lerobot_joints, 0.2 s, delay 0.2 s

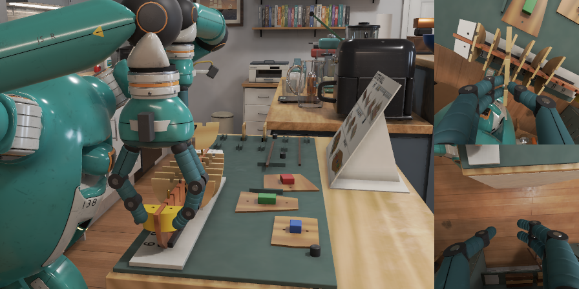R joints 114 108 -69 98 108 -104 20, 435 -466 166, 2 1 -100, 100 0 2, 34, tips 0 -26 145, 12 25 146, -12 25 147. L joints 141 44 -71 107 -59 97 29, 351 -9 187, -2 5 -100, 36 -93 -6, 1, tips 0 9 145, 12 -9 146, -12 -9 146. Torso joints 381. Base. Camera 596 -1004 384, -16 96 -23, 99 16 0
{"right_j1.pos": 114.0, "right_j2.pos": 108.1, "right_j3.pos": -68.9, "right_j4.pos": 98.0, "right_j5.pos": 108.2, "right_j6.pos": -103.6, "right_j7.pos": 19.6, "right_grip.pos": 27, "right_thumb_x.pos": 0.0, "right_thumb_y.pos": -26.1, "right_thumb_z.pos": 145.0, "right_index_x.pos": 11.5, "right_index_y.pos": 25.5, "right_index_z.pos": 146.4, "right_middle_x.pos": -11.5, "right_middle_y.pos": 25.3, "right_middle_z.pos": 147.0, "left_j1.pos": 140.6, "left_j2.pos": 43.7, "left_j3.pos": -71.3, "left_j4.pos": 107.2, "left_j5.pos": -58.6, "left_j6.pos": 97.2, "left_j7.pos": 28.8, "left_grip.pos": 0, "left_thumb_x.pos": 0.0, "left_thumb_y.pos": 8.8, "left_thumb_z.pos": 144.7, "left_index_x.pos": 11.5, "left_index_y.pos": -8.9, "left_index_z.pos": 146.2, "left_middle_x.pos": -11.5, "left_middle_y.pos": -8.9, "left_middle_z.pos": 146.0, "t1.pos": 380.7, "forward.pos": 0.0, "left.pos": 0.0, "turn_left.pos": 0.0}

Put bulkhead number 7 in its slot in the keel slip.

{"right_j1.pos": 114.0, "right_j2.pos": 108.2, "right_j3.pos": -68.9, "right_j4.pos": 98.0, "right_j5.pos": 108.3, "right_j6.pos": -103.6, "right_j7.pos": 19.6, "right_grip.pos": 27, "right_thumb_x.pos": 0.0, "right_thumb_y.pos": -26.3, "right_thumb_z.pos": 145.0, "right_index_x.pos": 11.5, "right_index_y.pos": 26.1, "right_index_z.pos": 146.4, "right_middle_x.pos": -11.5, "right_middle_y.pos": 25.2, "right_middle_z.pos": 147.1, "left_j1.pos": 142.7, "left_j2.pos": 26.0, "left_j3.pos": -70.9, "left_j4.pos": 89.7, "left_j5.pos": -62.8, "left_j6.pos": 99.0, "left_j7.pos": 16.1, "left_grip.pos": 0, "left_thumb_x.pos": 0.0, "left_thumb_y.pos": -6.9, "left_thumb_z.pos": 136.7, "left_index_x.pos": 11.5, "left_index_y.pos": 3.6, "left_index_z.pos": 140.6, "left_middle_x.pos": -11.5, "left_middle_y.pos": 2.5, "left_middle_z.pos": 140.7, "t1.pos": 380.7, "forward.pos": 0.0, "left.pos": 0.0, "turn_left.pos": 0.0}
